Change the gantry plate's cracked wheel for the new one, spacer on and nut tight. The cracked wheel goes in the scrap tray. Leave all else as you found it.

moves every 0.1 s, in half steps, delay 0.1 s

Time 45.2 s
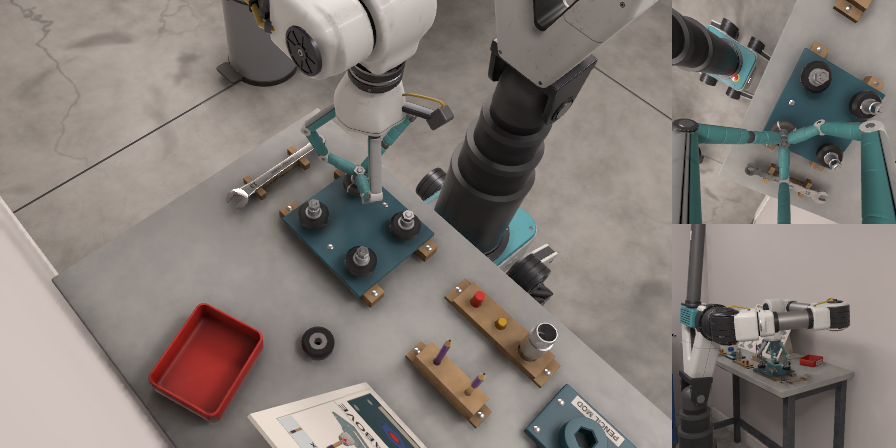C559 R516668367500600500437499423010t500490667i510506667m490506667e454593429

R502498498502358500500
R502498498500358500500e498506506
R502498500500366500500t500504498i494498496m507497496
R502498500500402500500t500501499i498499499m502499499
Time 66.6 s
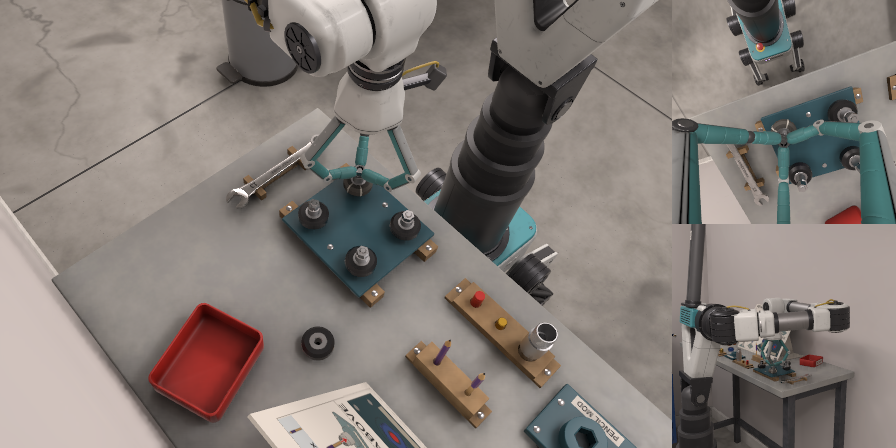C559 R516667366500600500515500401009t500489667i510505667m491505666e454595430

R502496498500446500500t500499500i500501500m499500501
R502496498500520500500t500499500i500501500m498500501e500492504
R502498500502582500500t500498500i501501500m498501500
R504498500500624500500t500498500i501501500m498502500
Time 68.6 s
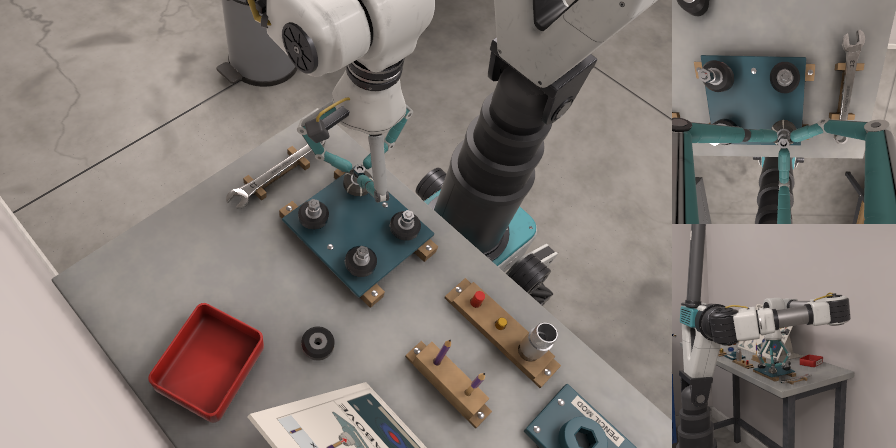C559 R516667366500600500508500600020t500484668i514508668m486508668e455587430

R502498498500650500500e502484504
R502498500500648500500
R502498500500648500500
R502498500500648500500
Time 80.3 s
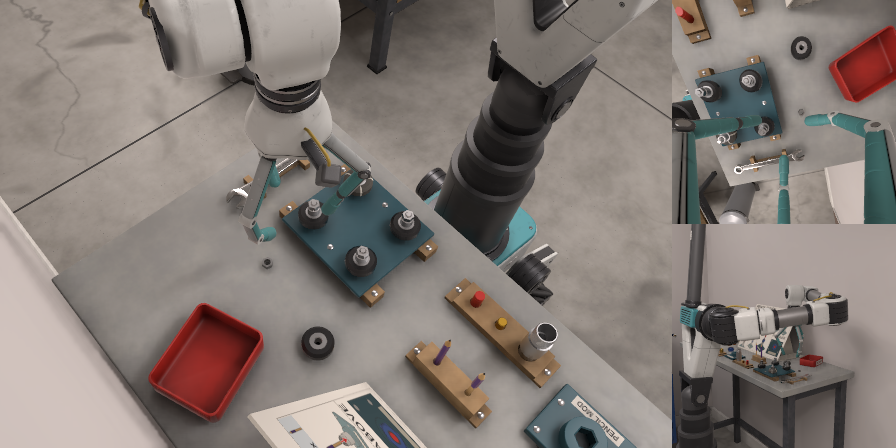C559 R494653346500600500400500502124t500430700i558534700m442534700e456589426

Rt500483499i515509499m485509499
hold
hold
R510492505496500502500t500503500i497498500m502498500
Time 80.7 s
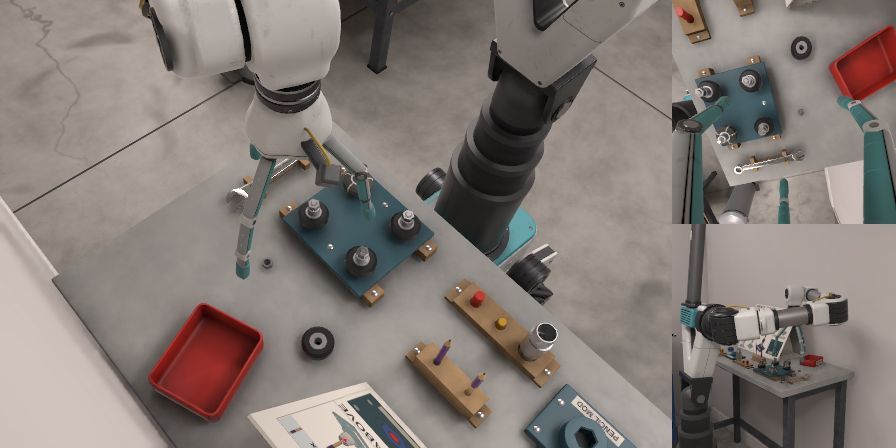C559 R494653346500600500400500502175t500404700i583548700m416548700e456589426

R515486511492500503500t500509500i492496500m507496500
R524482522485500507500t500512500i490494500m510494500
R530482528481500509500t500511500i491494500m509495500
R535486535479500508500t500511500i491494500m509495500
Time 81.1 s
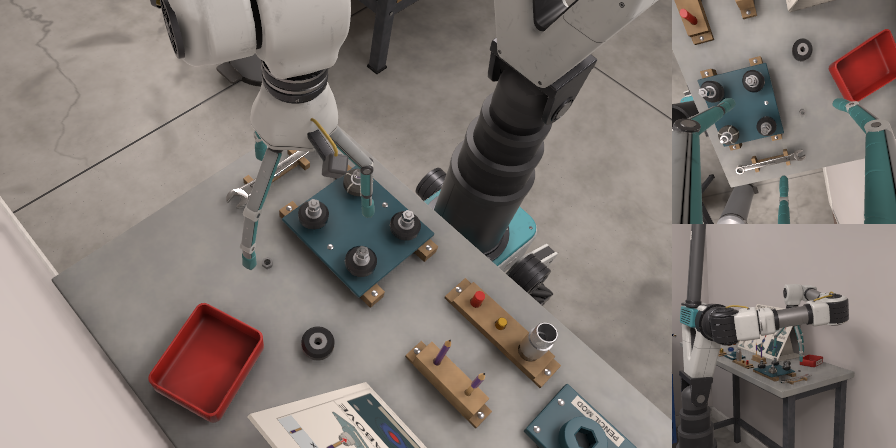C559 R496652348498600495400498502157t500416700i573542700m426543700e455587429

R541492539477500510500t500511500i491495500m509495500
R547496544475500510500t500511500i491495500m509495500
R551498548475500510500t500511500i490495500m509495500
R553498546490500505500t500511500i491495500m509495500
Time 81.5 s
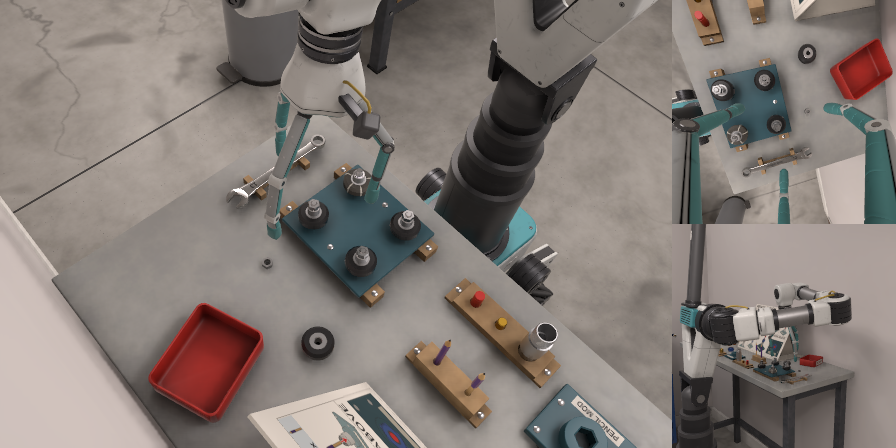C559 R503651354491598480400492503126t500432700i560535700m439535700e453586436

R551498544506500498500t500511500i491495500m509495500
R547498536519500493500t500511500i490494500m509495500
R542498531521500492500t500511500i490494500m509495500e503496482
R536500527521500492500t500511500i490494500m510494500e503498482
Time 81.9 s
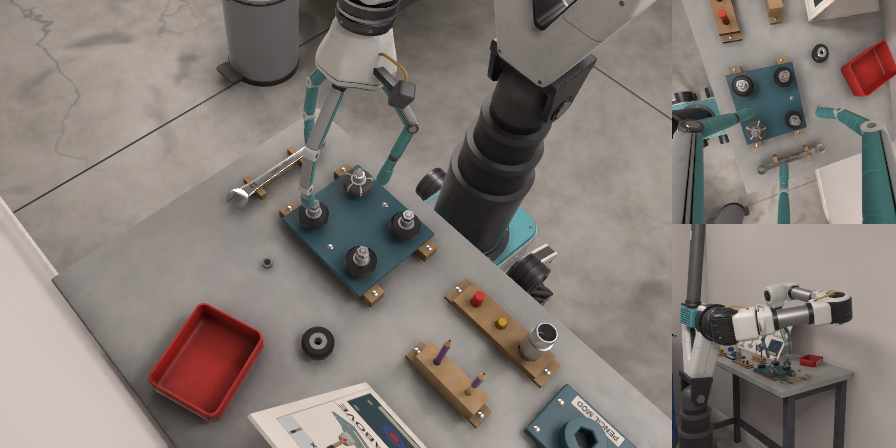C559 R509651360492598483400493503101t500445700i549528700m449529700e454585435

R530502524519500491500t500512500i490494500m510494500e501500490
R525508520517500491500t500512500i490494500m510494500
R521516516517500493500t500512500i490494500m510494500
R519524511515500493500t500513500i489494500m511494500
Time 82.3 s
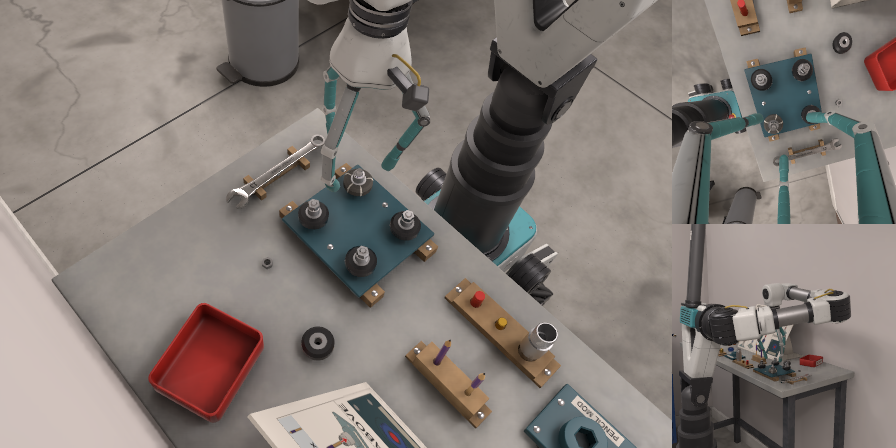C559 R514652365498600494400498502066t500463700i535520700m464521700e454585432

R515530509512500495500t500513500i489494500m511494500
R512530505508500497500t500513500i489494500m511494500
R508524505t500506500i490494500m511493500
R506516502t500504500i495497500m505497500
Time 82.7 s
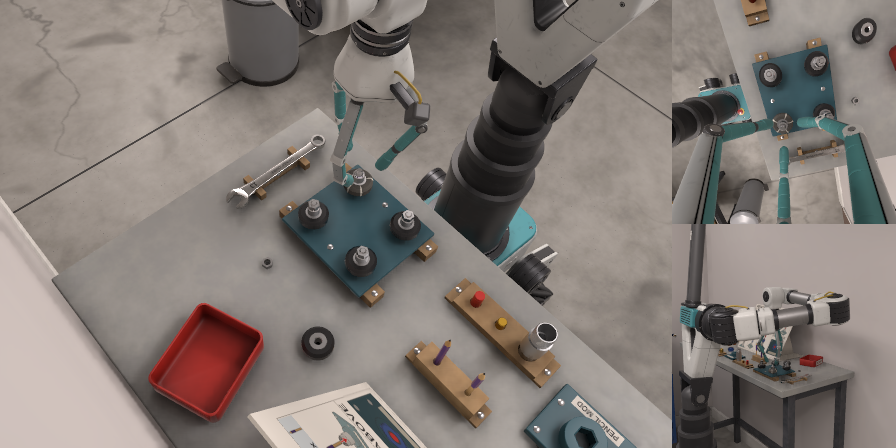C559 R516656366500600500400500502037t500478700i522513700m476514700e455588429

Ri496498500m505497500
hold
hold
hold
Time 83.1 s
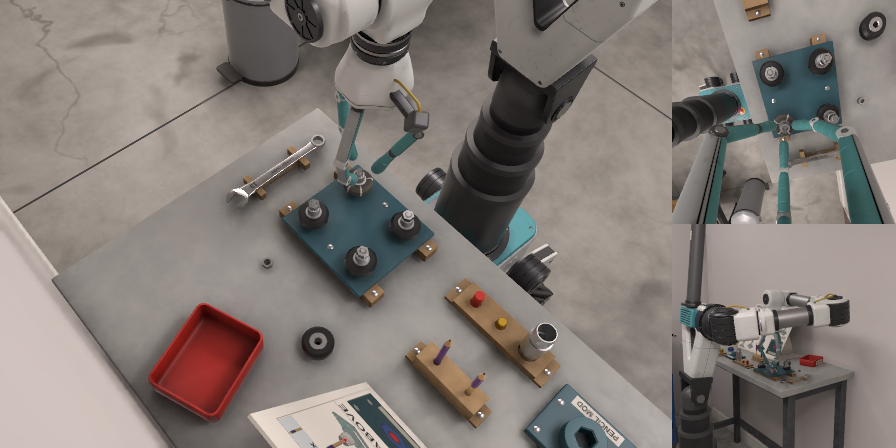C559 R516658367500600500400500502027t500481700i517510700m483510700e454589429

hold
R502506498t500501500i499499500m502499500
R500514498
R500520498
R500522498
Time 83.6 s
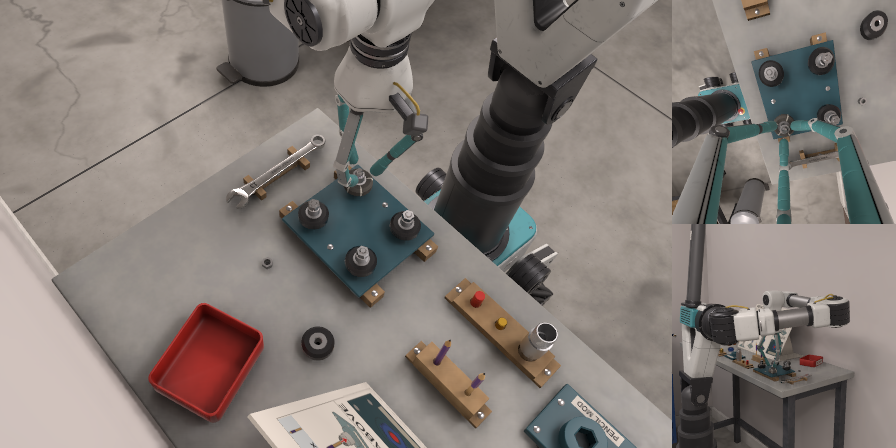C559 R516660366500600500400500502024t500481700i516509700m484509700e454590429

hold
hold
R502502500
hold
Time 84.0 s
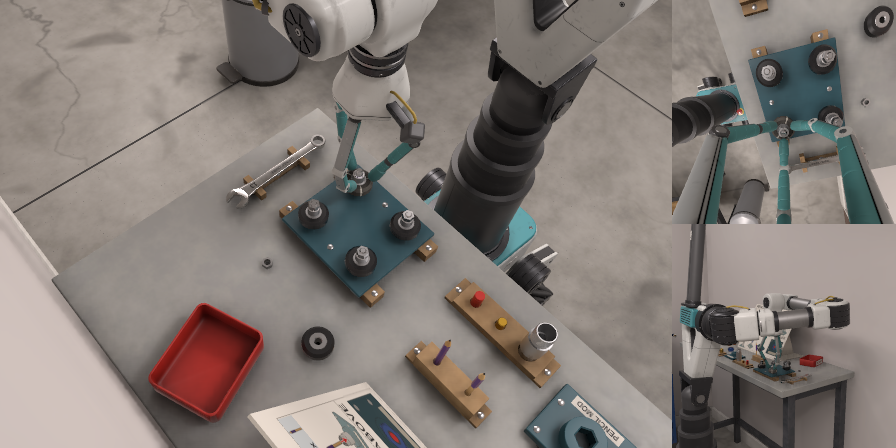C559 R516662366500600500400500502024t500481700i516509700m484509700e454591429

Rt500506500i495497500m505497500
hold
Rt500506500i495497500m505497500
Rt500501500i495497500m505497500
Rt500502499i498499499m502499499
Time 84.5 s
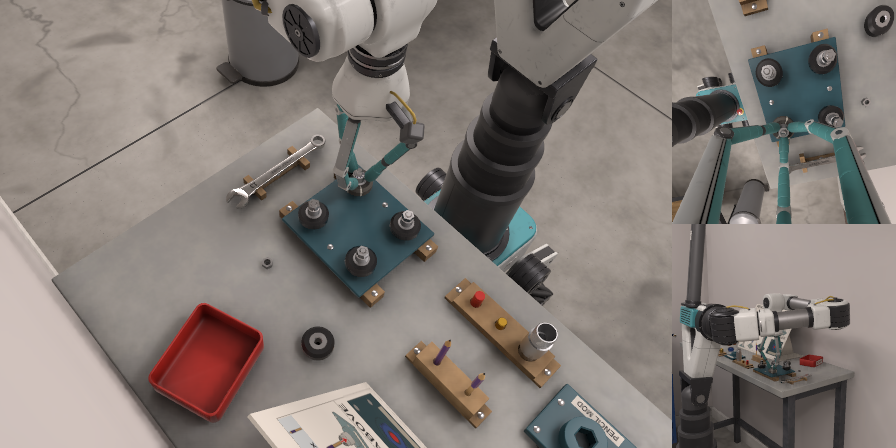C559 R516662366500600500400500502013t500487700i511506700m489506701e454591429

Rt500506498i493496497m507496497
Rt500511496i489494495m512493495
hold
hold
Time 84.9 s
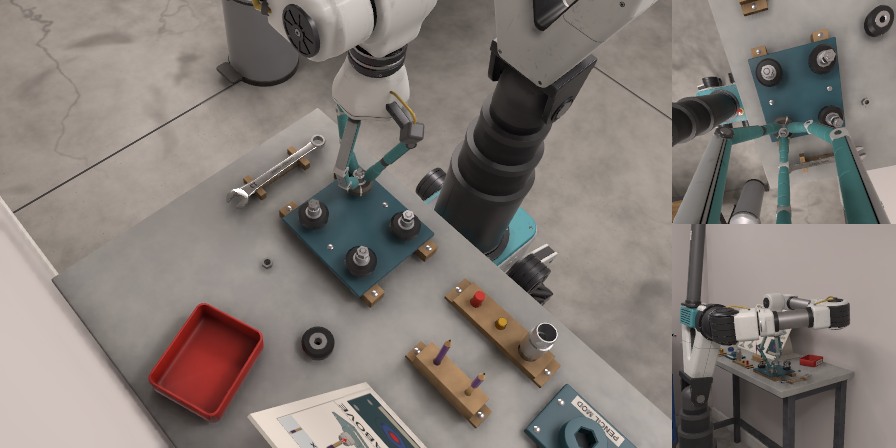C559 R516662366500600500400500502011t500488699i510506700m490506700e454591429

hold
R502484498
R502470498
R502458498
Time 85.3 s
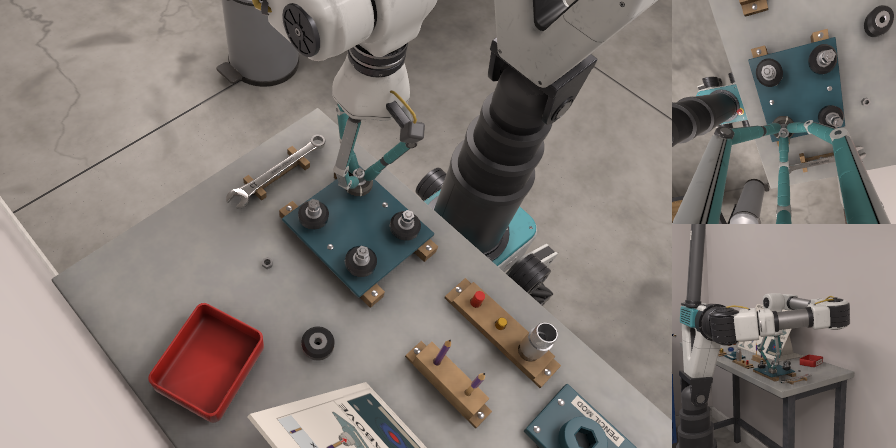C559 R516660366500600500400500502011t500488699i510506699m489506700e454591429

R502452498
R499450492494500504500
R493452483488500505500
R484462467475500510500
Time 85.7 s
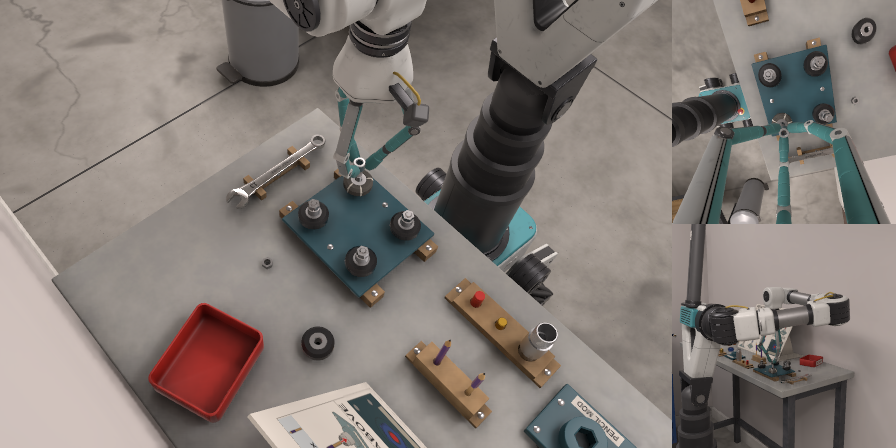C559 R515653365499600497400499502011t500488699i510506699m490506700e455587430

R474472448465500513500e496484530
R462484425457500517500e494490532
R451492406455500517500
R442496391475500510500
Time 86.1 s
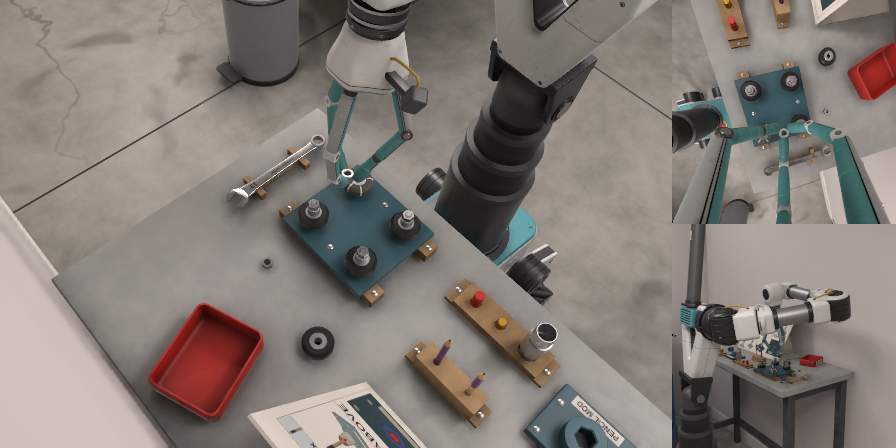C559 R508650351490596474400491503011t500488699i510506699m490506700e454585433

R438502387502500500500
R446518396523500492500
R457540410531500488500
R469568433533500488500
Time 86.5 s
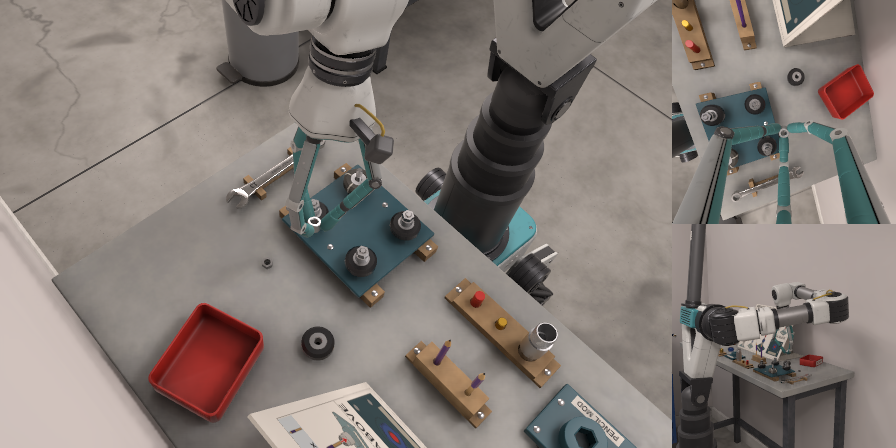C559 R499653336494599484400494503011t500488699i510506699m490506700e456587424

R478588452531500488500
R486592469527500490500
R491578481519500493500t500508498i490493496m512494495
R497548490
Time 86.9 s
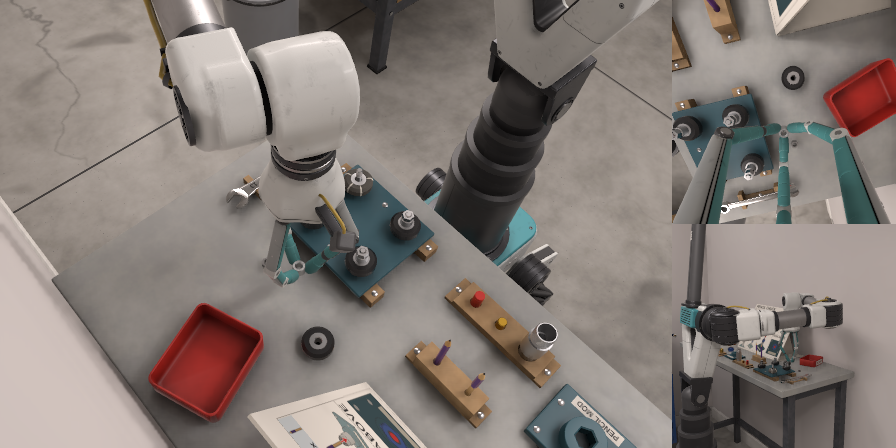C559 R497667331500600499400500502011t500488699i510506699m490506700e459595413

R502524496
Rt500506498i492495497m508495497
R502502500500500500500
Rm507495497
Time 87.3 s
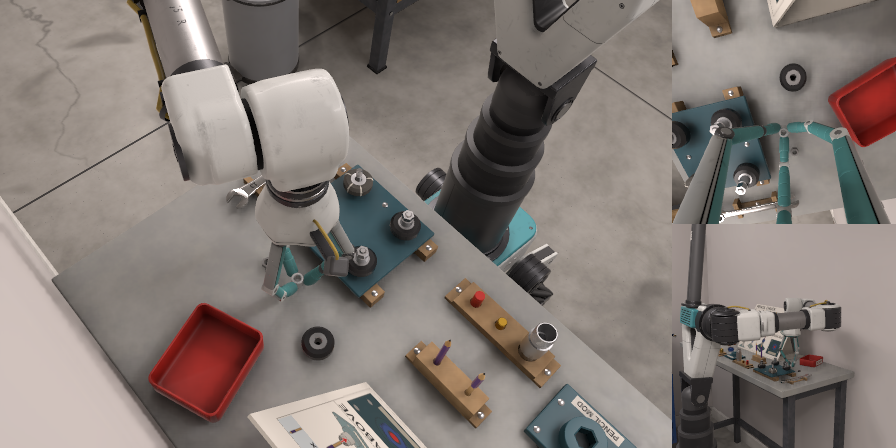C559 R496669331500600500400500502011t500488700i511506700m490506700e460597412

R502498500
R502502500
R502508500
R502516500
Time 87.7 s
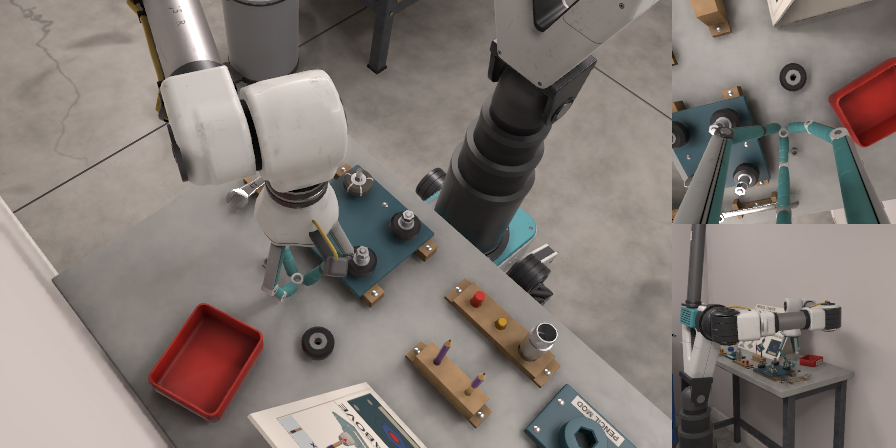C559 R496670331500600500400500502011t500488700i511506700m490506700e460597412

R502520500
R502516500
hold
R502502498t500503499i496498498m504498498
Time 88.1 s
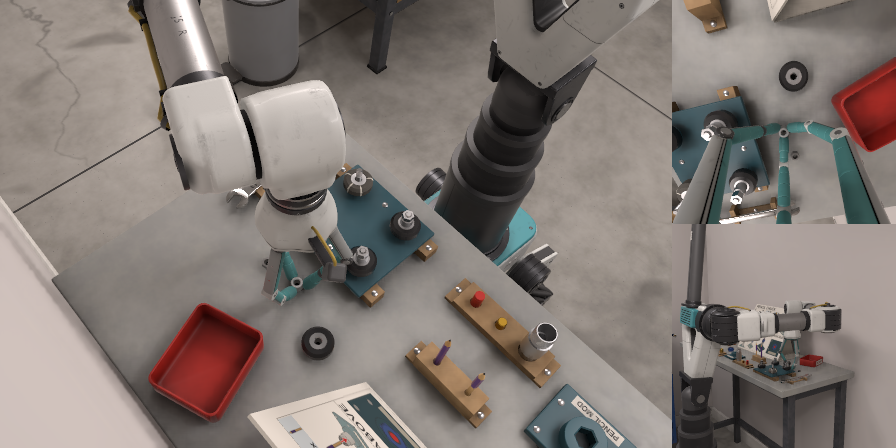C559 R496673331500600500400500502011t500488700i511506700m490506700e460599412

Rt500501500i500500501m500500501
Rt500499500i501500500m499500500
Rt500498500i501500500m499500500
Rt500497499i502501499m498501499
Rt500497500i502501500m498501500
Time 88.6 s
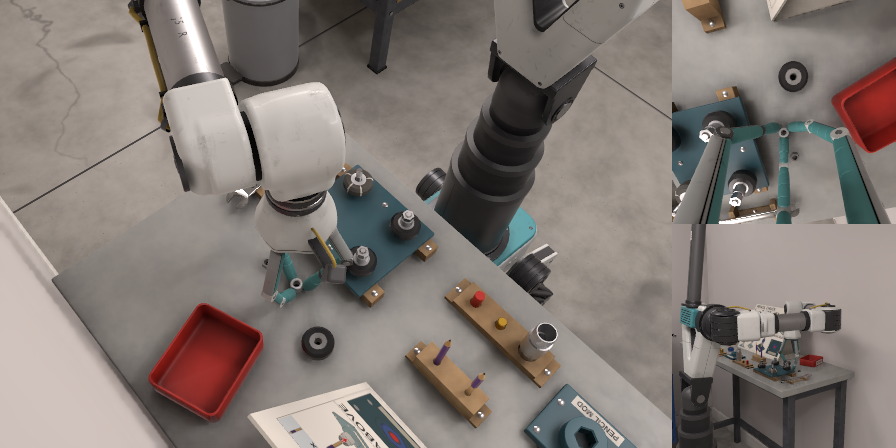C559 R496673331500600500400500502018t500484699i513507700m487507700e460599412

Rt500497500i503502500m496502500
hold
Rm498501500
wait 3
R504478500
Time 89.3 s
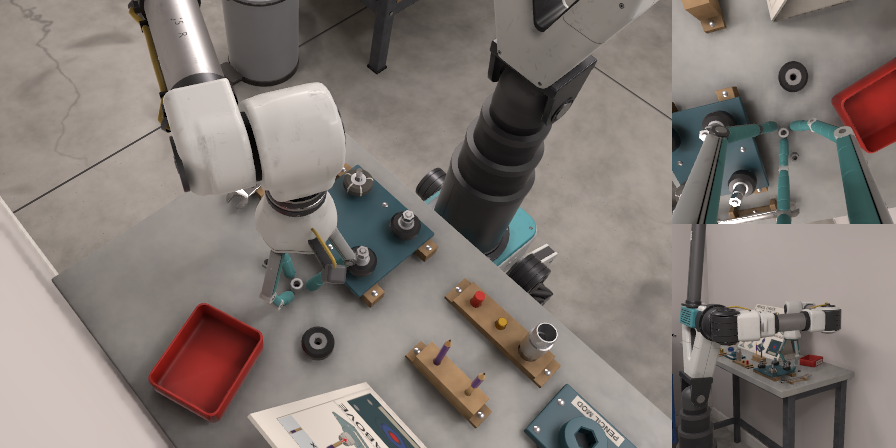C559 R496673331500600500400500502023t500482699i516508700m484509700e460599412

R504456502t500497500i502502500m498501500
R507428509492500503500t500492500i507505500m493504500
R513412519481500509500t500487500i511507500m489507500e485448545
R520406534471500512500t500489500i510506500m490506500
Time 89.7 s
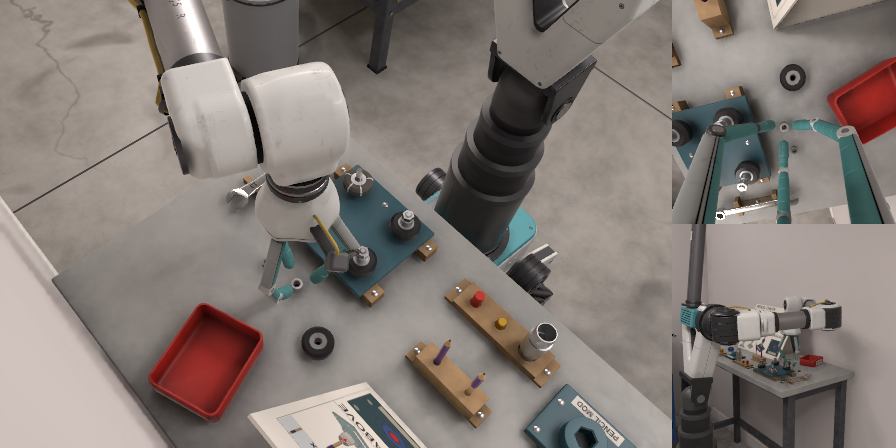C559 R497665332499600496400499502039t500473700i522513700m478513700e459594415

R527408546467500514500
R539428567465500513500
R550454586467500514500
R560476603479500508500
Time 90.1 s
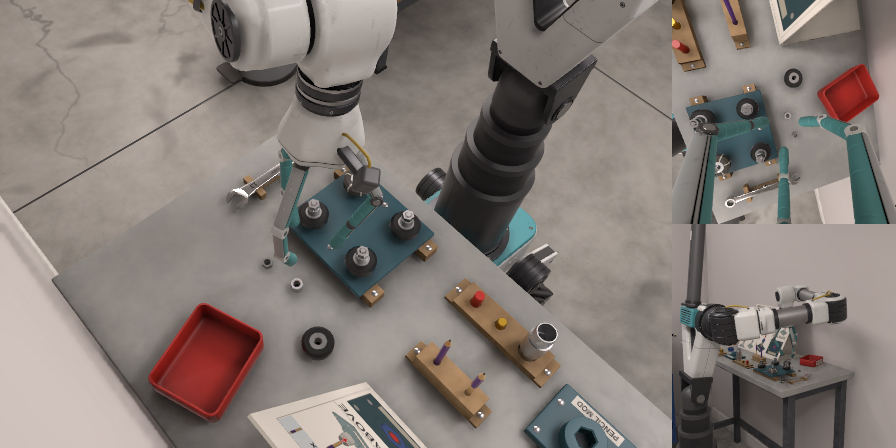C559 R501652340491597477400491503052t500467700i528516700m472516700e455586427

R566488611496500502500
R564496605519500493500
R557504595533500486500
R546520576541500483500
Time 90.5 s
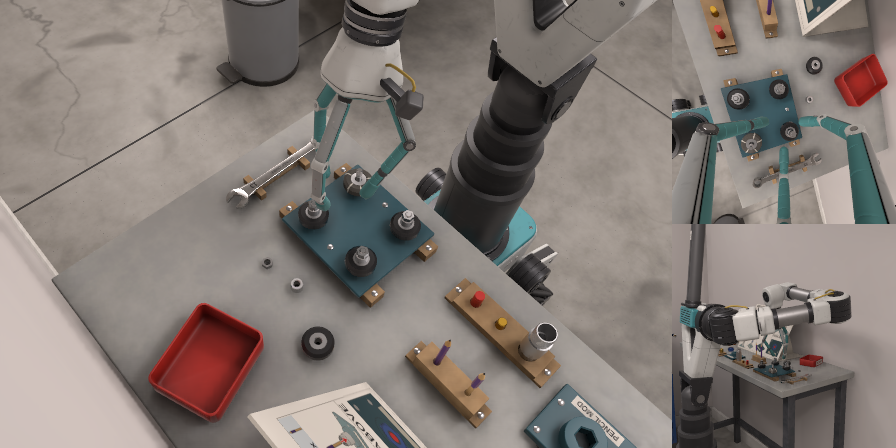C559 R511651357492598480400492503052t500467700i528516700m472516700e454585433

R536536557541500483500e502522480
R525552538531500488500
R516554521521498494500
R509542511
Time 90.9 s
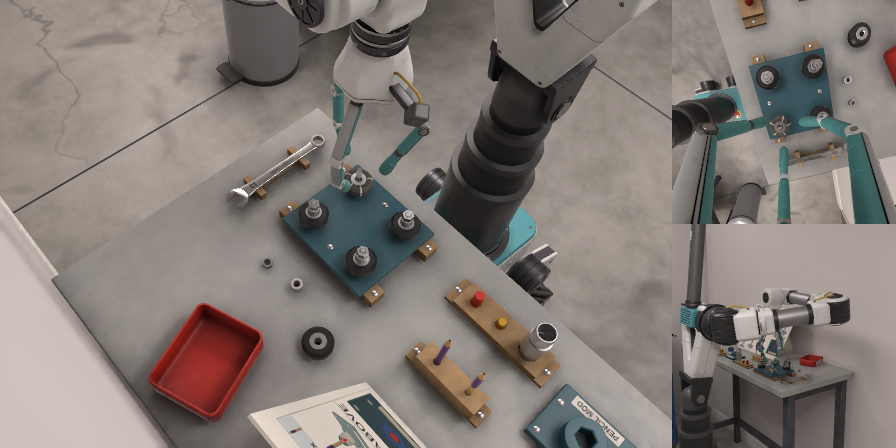C559 R516658366499600498400499502052t500467700i528516700m472516700e454589430

R506522504504500498500
hold
hold
hold
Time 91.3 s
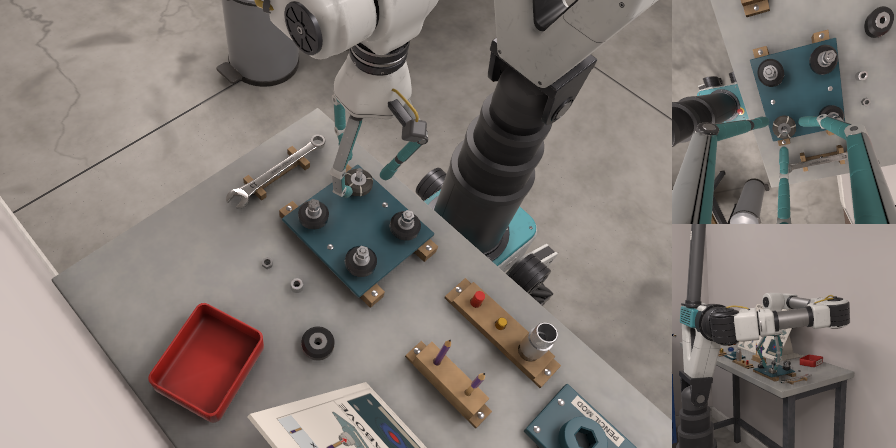C559 R516661367500600500400500502052t500467700i528516700m472516700e454591429

R502508500
R502516498
R500524498
R500526498
hold
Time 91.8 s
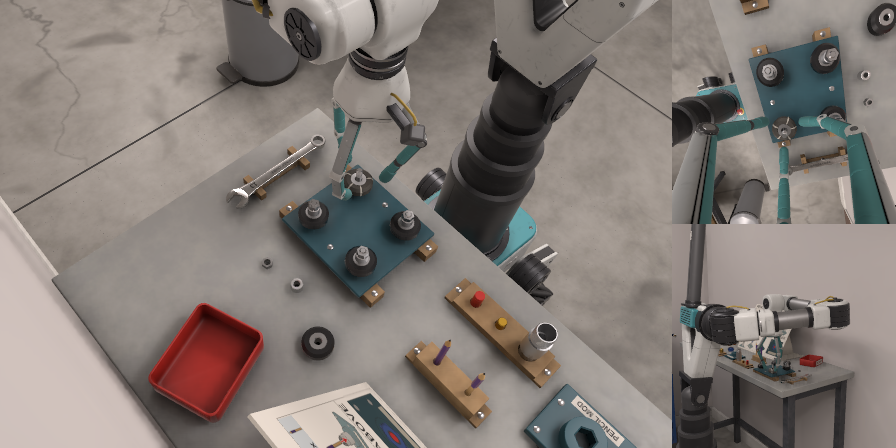C559 R516664366500600500400500502052t500467700i528516700m472516700e454593429

R502510500
hold
hold
hold
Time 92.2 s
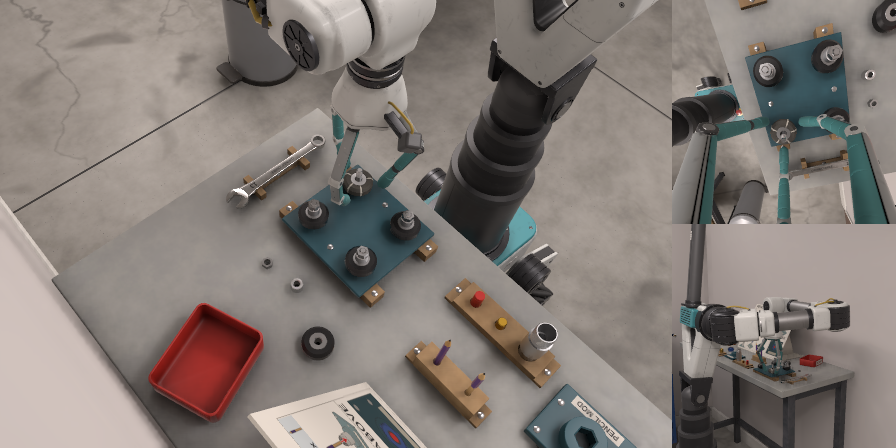C559 R516666366500600500400500502052t500467700i528516700m472516700e454593429

Rt500506500i495497500m505497500
Rt500511500i490494500m510494500
Rt500512500i489494500m511494500
Rt500504499i494497498m506497498
Rt500507497i491494496m509494496
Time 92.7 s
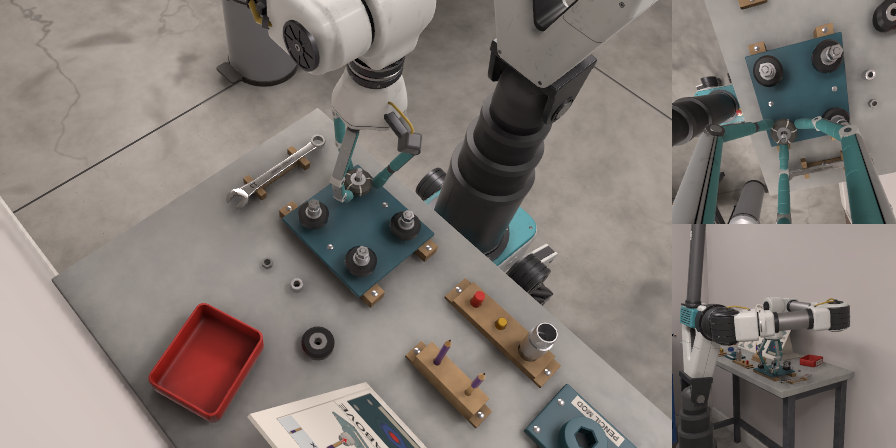C559 R516666367500600500400500502036t500476700i521512700m479512700e454593429

Ri490494496m510494496
hold
hold
R504482500
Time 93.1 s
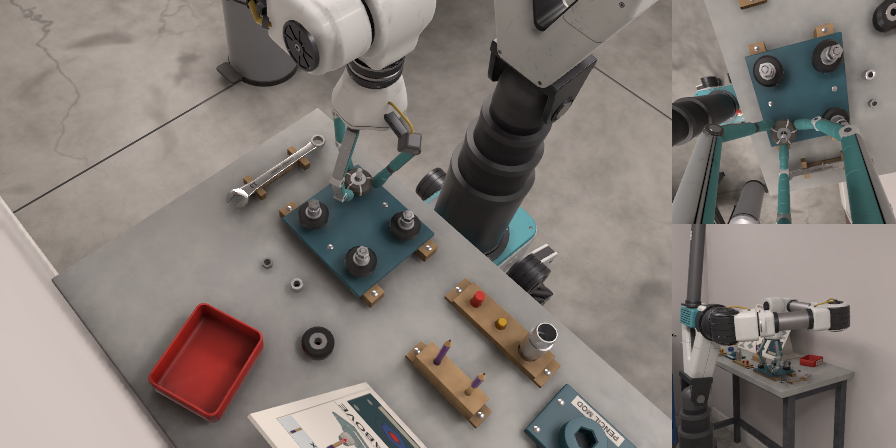C559 R516666366500600500400500502034t500476699i520512699m480512699e454593429

R504466500
R504450500
R502446498
R502446498
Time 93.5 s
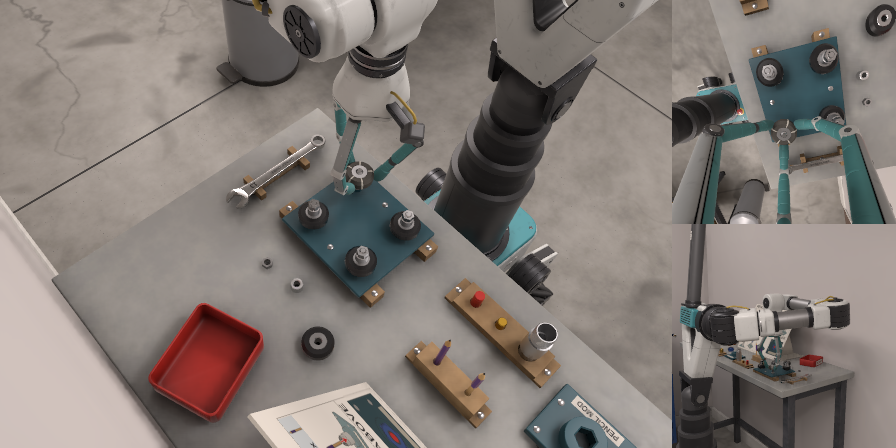C559 R516660366500600500400500502034t500476699i520512699m480512699e454590430

R500446496
R495444488494496504500
R488446475487490507500e501468514
R471450454479484512500e498470520
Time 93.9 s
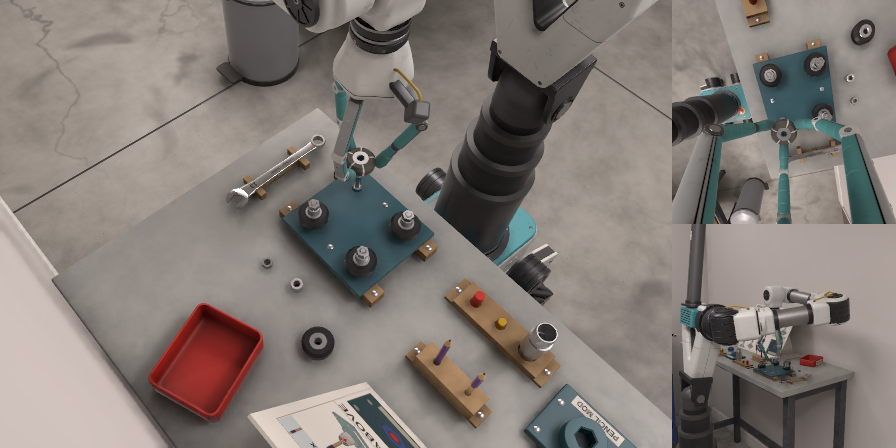C559 R515652365499600497400499500034t500476699i520512699m480512699e455586430

R457458431471478516500e498476522
R443472411464474519500
R435486399460472523500
R430496392460472527500
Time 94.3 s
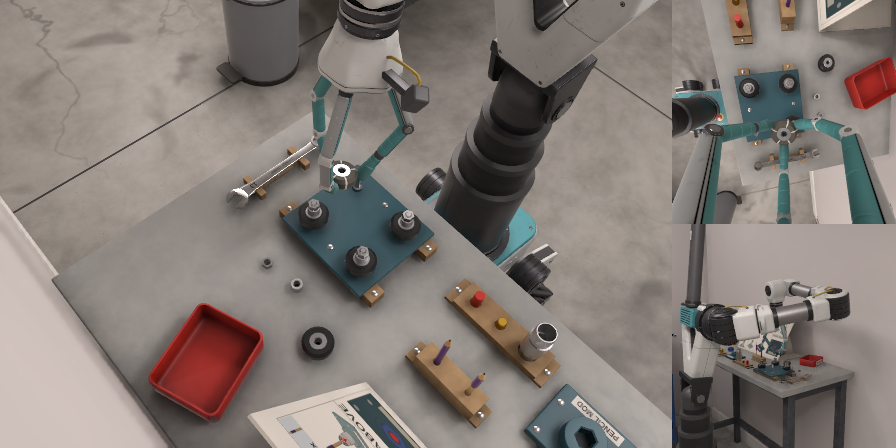C559 R506647351491597480401489488034t500476699i520512699m480512699e455583432

R428500388464472527500
R427498384483472519500
R425496380505472508500
R423496374524472500500
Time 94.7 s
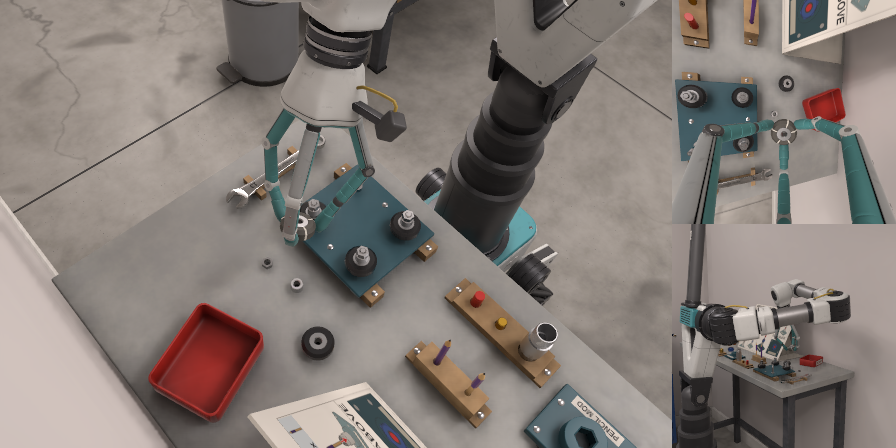C559 R493646332485593466406476475034t500476699i520512699m480512699e455585430

R423498372535474495500
R427504378537474493500
R434512391537476491500
R443534405535476491500
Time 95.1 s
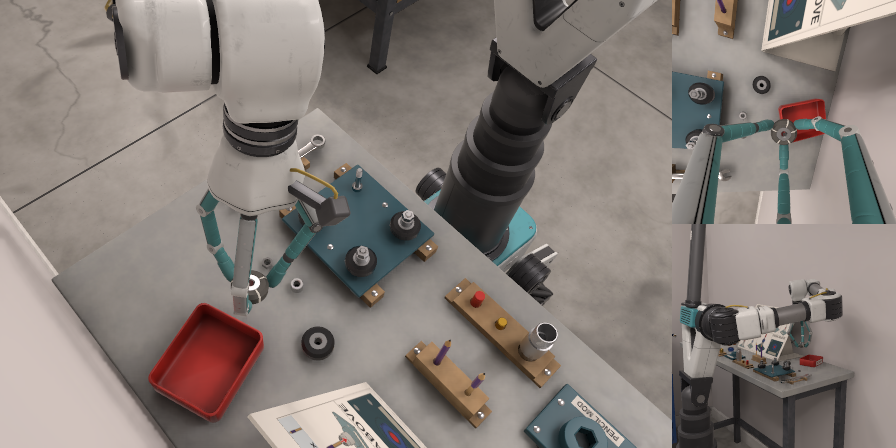C559 R480648312494599486411489456034t500476699i520512699m480512699e462586410

R452554422531478490500
R466564445523482492500
R478560466514488495500
R491540483
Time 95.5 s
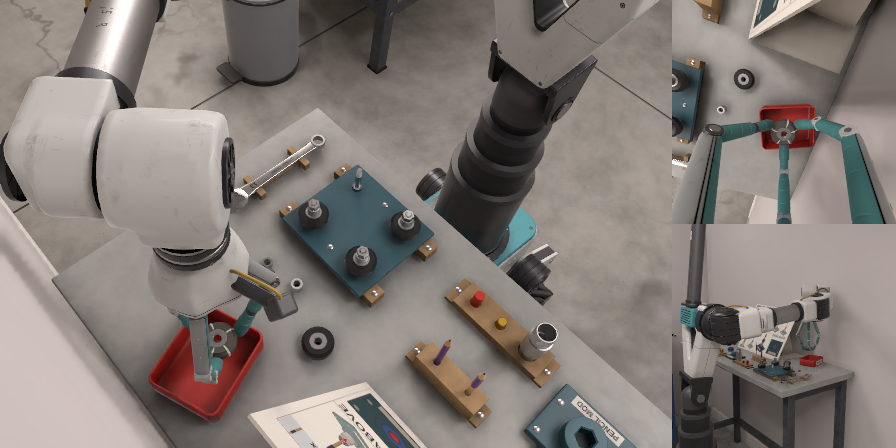C559 R475658304500600500415500447034t500476699i520512699m480512699e472591394

hold
hold
R502500500
hold
hold
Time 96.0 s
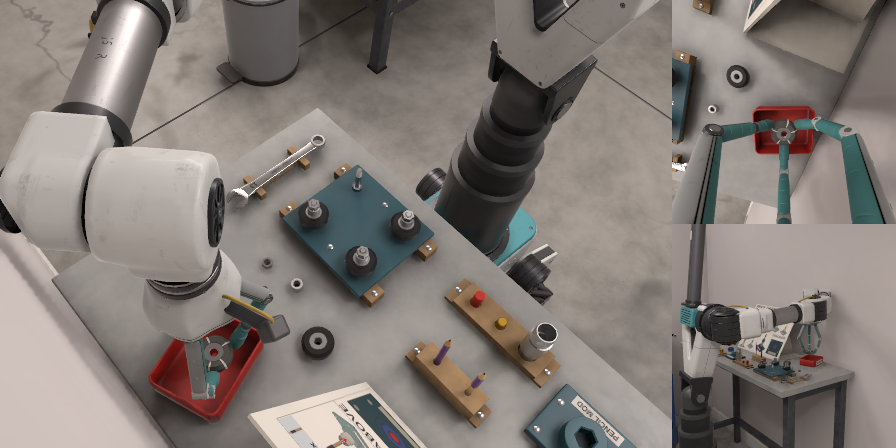C559 R475660303500600500415500447034t500476699i520512699m480512699e472593393

hold
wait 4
R502518502i491494497m509493497
R502538502
R502554502
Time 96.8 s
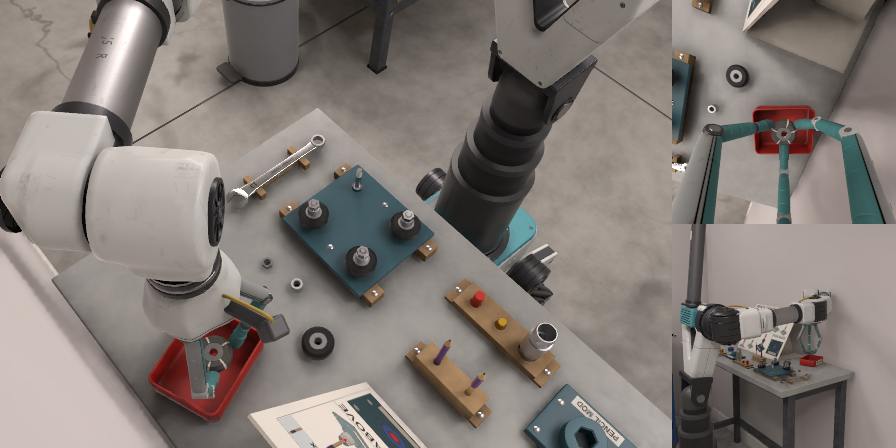C559 R475661303500600500415499447034t500476699i520512699m479511699e472594393

R502554502
R502544500
R504534500
R502520500
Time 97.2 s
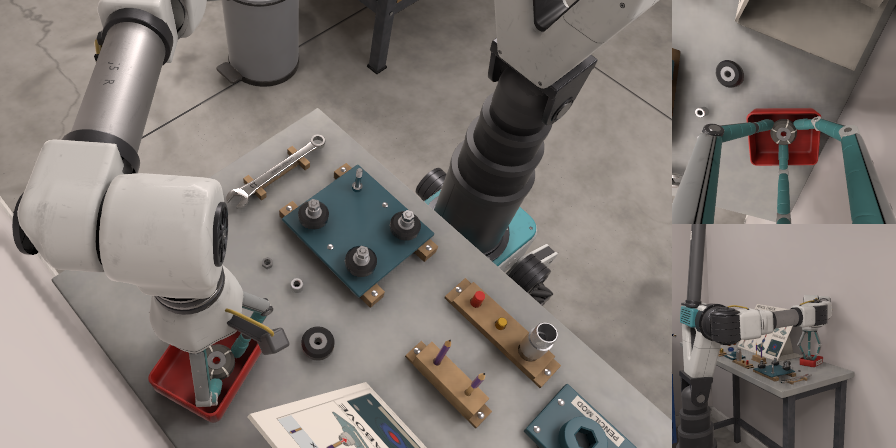C559 R475670304500600500415500447034t500476699i520512699m479511699e472598393

Rt500505499i494496498m507496498
R502502500500498500500t500502500i498499500m502499500
Rt500499500i501500500m499500500
Rt500499500i501501500m499500500
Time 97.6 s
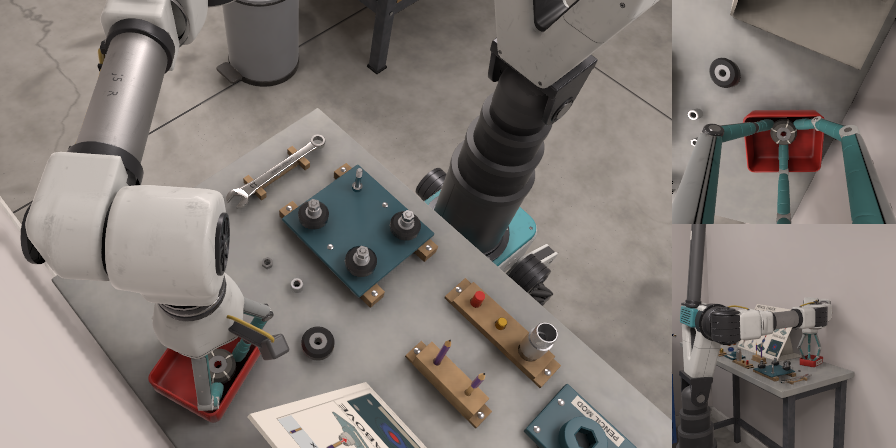C559 R474671304500600500416500446036t500475699i521512699m478512700e472599393

Rt500498500i501501500m499501500
R504496500
hold
Ri501500500m499501500
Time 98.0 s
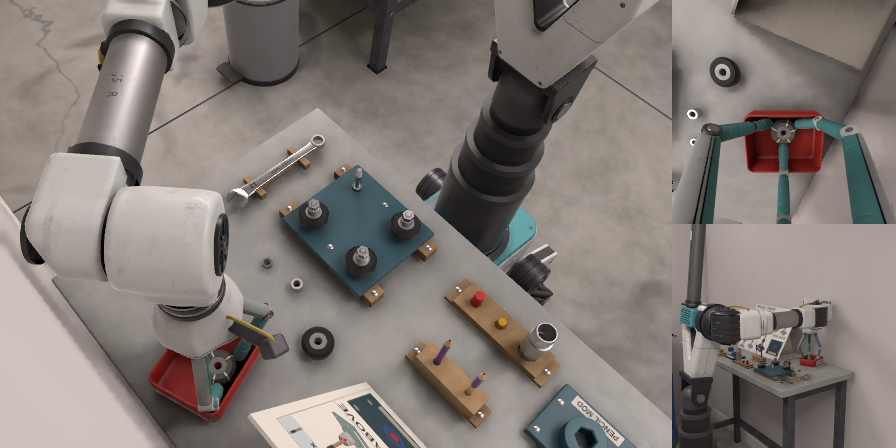C559 R474671304500600500416500446039t500473699i522513699m478513700e472599393

Ri502501500
Rm499501500
hold
Rt500499500
hold
R502488500
R502470500
R504450500
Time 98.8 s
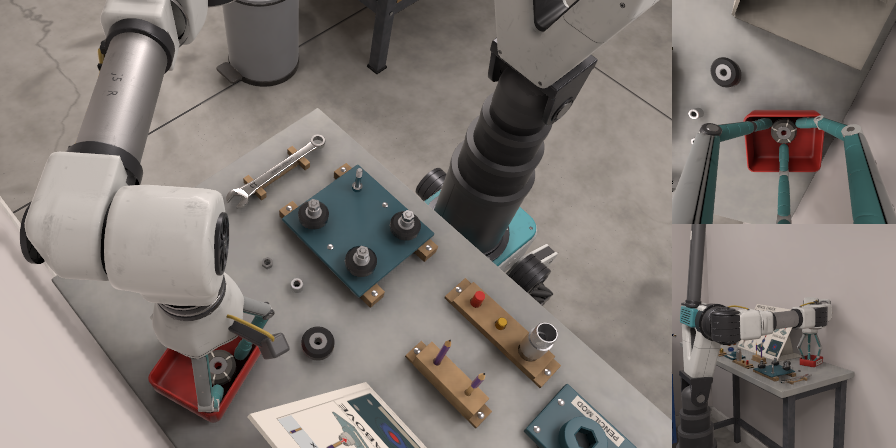C559 R474669304500600500416500446042t500472699i524514699m476514700e472598393

R506436502
R516434505492500503500t500495500i505503500m495503500
R531438510481500507500
R553450518469500514500
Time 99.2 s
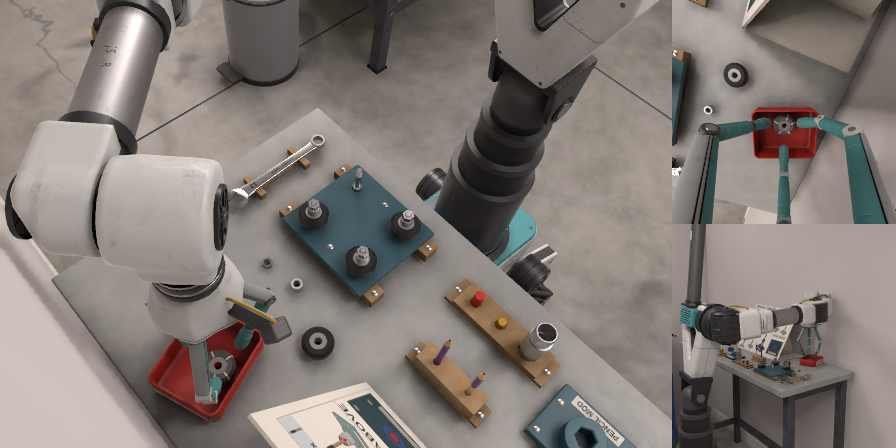C559 R476660304498600496416497446051t500468699i528516699m473516700e470593396

R576468530461498517500
R598484533
R614492533494498502500
R612500525519498491500
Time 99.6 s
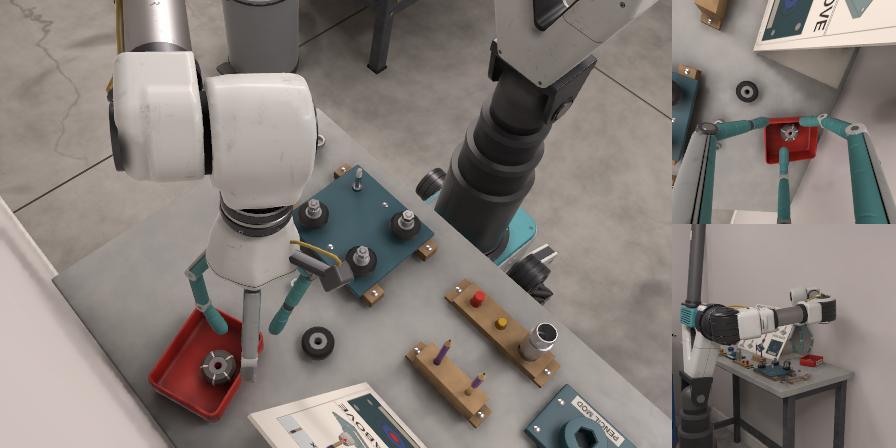C559 R488656308491598480417482447053t500467699i529517699m472516700e464590405

R599506518533498486500
R573518512533498486500
R550532508527498488500
R528534504
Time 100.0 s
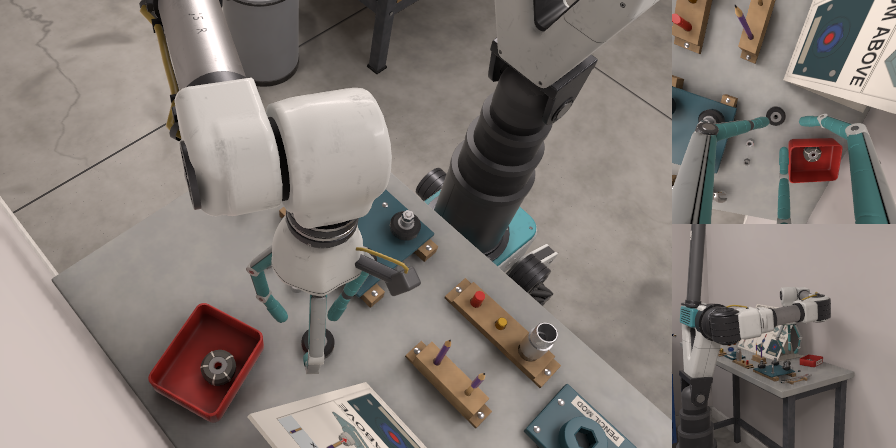C559 R502659311498600496417496445053t500467699i529517699m472516700e470591396

R514524503
hold
R504502502502500500500
hold
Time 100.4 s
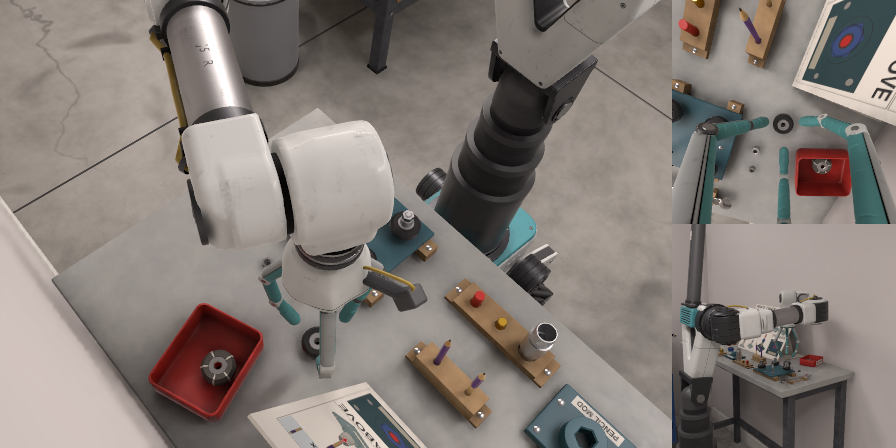C559 R504662311500600499417500444053t500467699i529517699m472516700e471593395

hold
hold
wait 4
R502516500e498504502
R500534500
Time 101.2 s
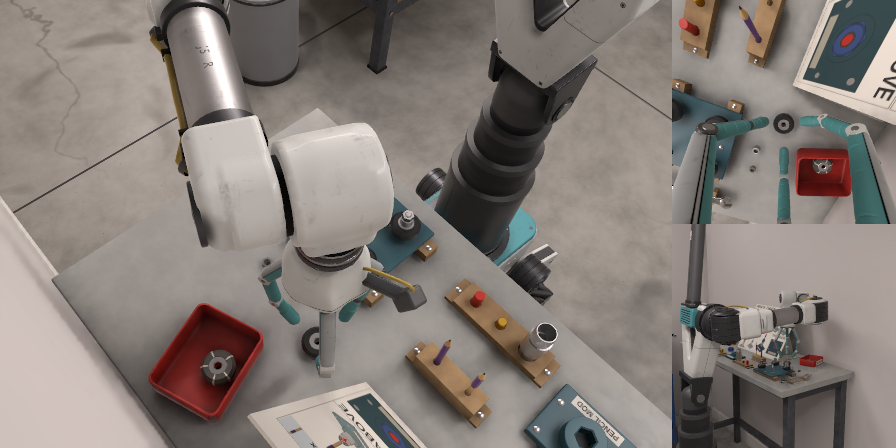C559 R504663312500600500417500444053t500467699i529517699m472516700e471593394

R500548502
R500550502
R502542500
R502530500
